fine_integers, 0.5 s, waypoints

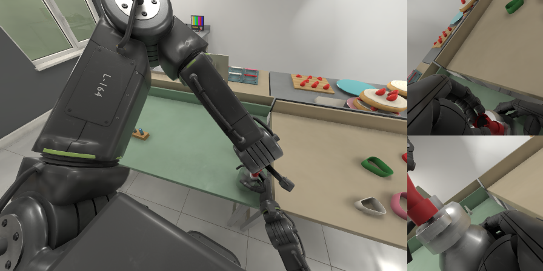R 421 -16 881, 33 92 -20, 94 -34 1, 66, tips 14 0 104, 18 78 105, 4 79 105, -9 79 102, -22 76 91. L 392 -28 1007, 0 0 -100, -95 31 1, 16, tips 13 -24 105, 20 -53 105, 5 -54 105, -9 -36 47, -18 -35 43. Base. Head 27 48. Camera 121 35 1398, 60 30 -75, 45 -89 0
42056,-1620,88084,-16291,-11515,-13384,6594,1380,-6,10445,1827,7823,10541,445,7873,10535,-927,7904,10214,-2220,7629,9120,39200,-2837,100707,18513,-25370,-94,1619,1285,-2441,10451,2003,-5285,10540,544,-5355,10475,-883,-3565,4712,-1846,-3537,4292,0,0,0,4640,8421

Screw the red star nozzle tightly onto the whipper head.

42095,-1612,87735,-16367,-11471,-13301,5127,1359,5095,9144,1666,5013,10340,342,6498,10419,-891,7110,10218,-2266,7529,9110,39133,-2786,100468,6345,-30698,-27,80,1330,-4056,9976,1853,-4690,10355,540,-4632,10272,-888,-3575,4768,-1804,-3498,4320,-1,-4,0,4632,8421
